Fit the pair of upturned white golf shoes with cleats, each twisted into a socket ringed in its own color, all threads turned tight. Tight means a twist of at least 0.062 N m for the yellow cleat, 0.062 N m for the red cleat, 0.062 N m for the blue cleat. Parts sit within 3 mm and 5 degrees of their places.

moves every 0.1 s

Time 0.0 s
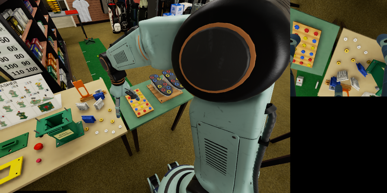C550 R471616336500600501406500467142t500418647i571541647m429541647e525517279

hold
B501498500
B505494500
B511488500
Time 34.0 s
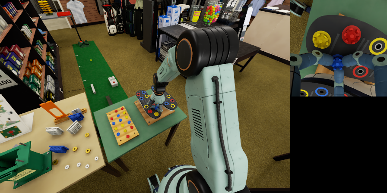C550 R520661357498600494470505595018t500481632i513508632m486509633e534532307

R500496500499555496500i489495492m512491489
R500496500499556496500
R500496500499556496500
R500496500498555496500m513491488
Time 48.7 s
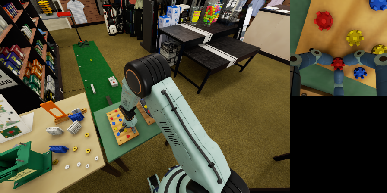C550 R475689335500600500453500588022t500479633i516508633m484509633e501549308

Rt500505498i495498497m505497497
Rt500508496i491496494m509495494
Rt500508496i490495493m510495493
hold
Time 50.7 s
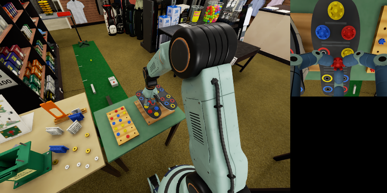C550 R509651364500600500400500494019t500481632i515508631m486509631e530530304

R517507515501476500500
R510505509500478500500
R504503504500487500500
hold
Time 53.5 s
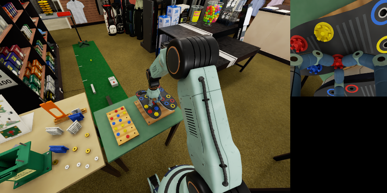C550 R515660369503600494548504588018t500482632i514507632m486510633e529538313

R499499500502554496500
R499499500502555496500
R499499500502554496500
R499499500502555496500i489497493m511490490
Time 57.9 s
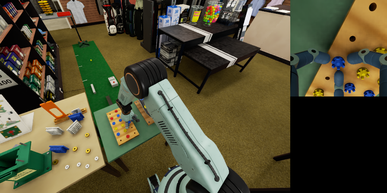C550 R469689345500600500411500455034t500475633i521512632m479513632e500554311

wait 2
Rt500505500i496498500m504497500
hold
Ri496498500
Rt500503500i496498500m504498500
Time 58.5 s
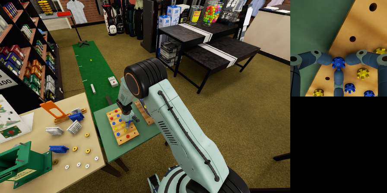C550 R469689345500600500411500454025t500480632i518511632m482510632e500554311

Rt500503500i496498500m504498500
Ri496498500
Rt500499500i499499500m501499500
Rt500502498i495497497m504497497
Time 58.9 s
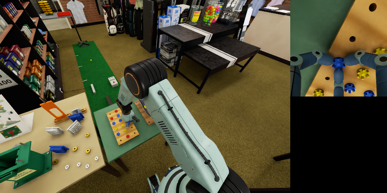C550 R469689345500600500411500455021t500481632i516510633m484509632e500554311

Rt500506496i491495494m508495494
Rt500507496i490494493m510495493
R500499500m509495494
R500495500
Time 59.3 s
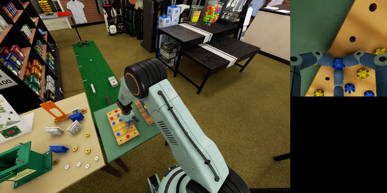C550 R469689345500600500411500455019t500482631i515508631m486508631e500554311

R500488500500498500500m508495495
R500479501500496500500
R501469502500494500500
R502460503500494500500
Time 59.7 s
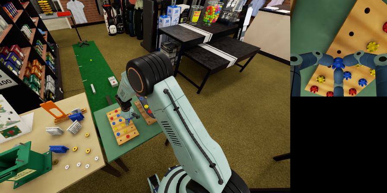C550 R470678345500600500414500449019t500482631i515508631m486508631e503548308

R504455507500494500500
R507454512500493500500
R512459519500493500500
R516466525499494500500
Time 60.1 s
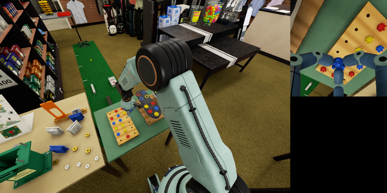C550 R474660352500600501420500441019t500482631i515508631m486508631e510537303

R520473531499494500500
R523481535500494500500
R524488538500494500500
R525494539500494500500
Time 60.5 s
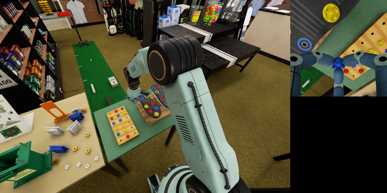C550 R483652365499600500425499434019t500482631i515508631m486508631e517537306

R523499536500494499500
R521502532501494500500
R515504524501494500500
R510504515500493500500
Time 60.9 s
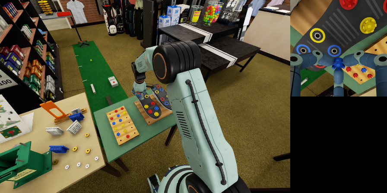C550 R492653379500600500432500427019t500482631i515508631m486508631e520542313

R505503508500495500500
R502502503501498500500
hold
hold
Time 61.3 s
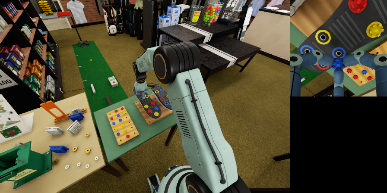C550 R493653381500600500434500424019t500482631i515508631m486508631e521543314

hold
hold
R500507499t500507496i490494493m509494494
R500515499i489494492m510493493
R500516499t500508495
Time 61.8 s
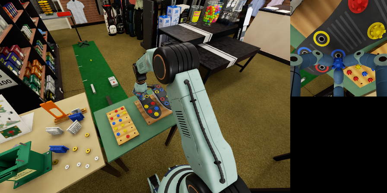C550 R493657380500600500434500424019t500482631i515508631m486508631e521545315

R500512500
R500510500
R500507500500501500500
R500504500500508500500
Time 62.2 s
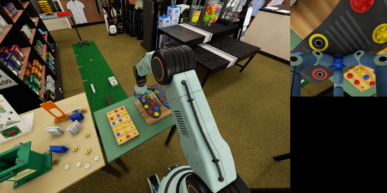C550 R493661380500600500434500425019t500482631i515509631m485508631e520547317

R500501500500516500500
R500499500500527500500
R499498500500536500500
R499497500500545499500
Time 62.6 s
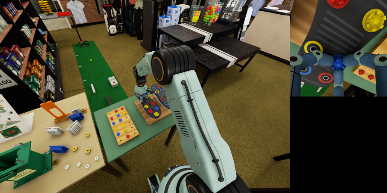C550 R493661380500600500411500455019t500482631i515508631m485508631e520547317

R499497500500552499500
R499498500500555500500
R499498500500555500500
R499498500500554500500
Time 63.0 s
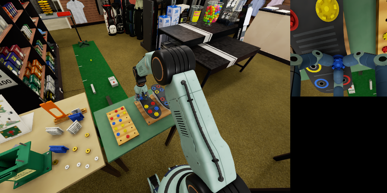C550 R493661381500600500406500533018t500482631i515508631m485508631e520547317

R499498500500555500500
R499498500500555499500
R499498500500555499500
R499498500500556500500
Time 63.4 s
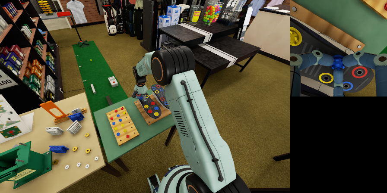C550 R493661381500600500459500591018t500482631i514508631m485508631e520547317

R499498500500556500500
R499498500500554499500
R499497500501555499500
R499497500501555500500
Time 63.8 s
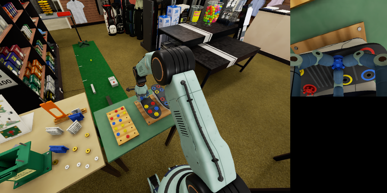C550 R493661381500600500541500591018t500482631i515508631m485508632e520547317

R499497501500554500500
R499497501500554500500
R499497501500552500500
R499497501500533500500i488497493m509490492
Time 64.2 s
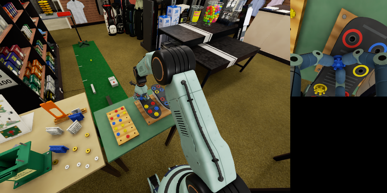C550 R493661381500600500594500534019t500482631i517505632m487512632e520547317

R499498501500512500500i486499492m508486491
hold
Rt500507496i486501492m507484490
Rt500505497i489501495m508490493
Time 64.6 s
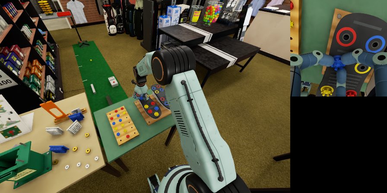C550 R493661381500600500597500524019t500482631i516504631m488513632e520547317

R499496500t500502499i496500498m502496498
R498492500501498500500t500499500i501500500m499500500
R494485498501488500500t500496500i503501500m497501500
R488480495500476500500t500494500i506502500m496502499
